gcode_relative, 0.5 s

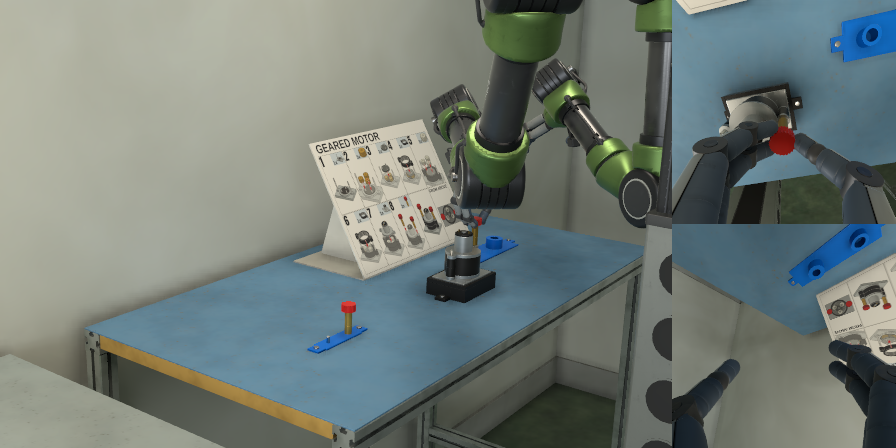R 411 -500 262, 56 -47 -68, 60 80 -7, 89, tips 0 -54 145, 12 53 147, -12 53 147. L 425 -245 141, 0 1 -100, -26 -97 -1, 14, tips 0 17 144, 12 -14 145, -12 -15 146. Base. Camera -541 1368 646, 61 -74 -27, -77 -64 1

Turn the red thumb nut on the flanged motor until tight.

T1 G91 G1 X0.0 Y0.0 Z0.0 A0.0 B0.0 C0.0 S89.9
T2 G91 G1 X0.1 Y0.8 Z0.1 A0.1 B-0.2 C-49.7 S0.0
T2 M100 (thumb) 0.0 6.3 3.1
T2 M100 (index) 0.0 -4.9 2.2
T2 M100 (middle) 0.0 -5.5 2.3
